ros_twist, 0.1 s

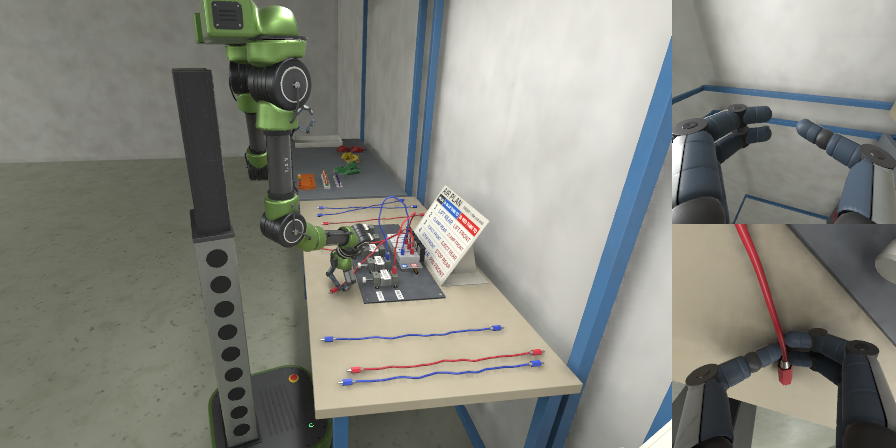R 305 -61 0, -7 -9 -99, 48 -87 4, 4, tips 0 -11 128, 12 9 130, -12 10 131. L 428 582 541, 96 -17 21, 22 3 -97, 24, tips 0 21 129, 12 -20 130, -12 -20 130. Base. Camera -149 -1193 804, 33 85 -40, 93 -36 0

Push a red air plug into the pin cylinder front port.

right_twist: {linear: {x: 0.000, y: 0.000, z: 0.000}, angular: {x: 0.00, y: 0.00, z: 0.00}}
right_gripper: {position: 0.000}
right_thumb: {thumb_x: 0.000, thumb_y: 0.009, thumb_z: -0.010}
right_index: {index_x: 0.000, index_y: -0.014, index_z: -0.011}
right_middle: {middle_x: 0.000, middle_y: 0.000, middle_z: 0.000}
left_twist: {linear: {x: 0.000, y: 0.000, z: 0.000}, angular: {x: 0.00, y: 0.00, z: 0.00}}
left_gripper: {position: 0.024}
left_thumb: {thumb_x: 0.000, thumb_y: 0.000, thumb_z: 0.000}
left_index: {index_x: 0.000, index_y: 0.000, index_z: 0.000}
left_middle: {middle_x: 0.000, middle_y: 0.000, middle_z: 0.000}
cmd_vel: {linear: {x: 0.000, y: 0.000}, angular: {z: 0.00}}
